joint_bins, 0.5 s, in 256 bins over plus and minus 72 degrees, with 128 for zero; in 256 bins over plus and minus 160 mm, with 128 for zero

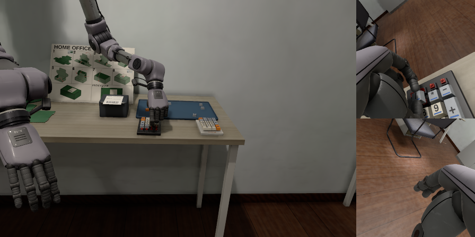R joints 22 -13 63 -16 -49 8, 611 -158 93, 0 0 -100, 100 0 0, 96, tips 15 -12 123, 26 105 124, 5 106 125, -16 106 122, -40 102 103. L joints -10 20 95 42 -53 -37, 399 336 36, 0 0 -100, -86 51 0, 4, tips 15 -32 108, 22 -58 109, 5 -43 70, -11 -40 62, -27 -38 57. Torso joints 612. Base. Camera 1139 -298 460, -64 67 -38, 70 71 6

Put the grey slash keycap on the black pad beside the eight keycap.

128 128 128 128 128 128 255 128 128 128 128 128 128 128 128 128 128 128 128 128 128 128 128 127 126 128 130 127 3 128 128 128 128 128 128 128 128 128 128 128 128 128 128 128 128 128 128 128
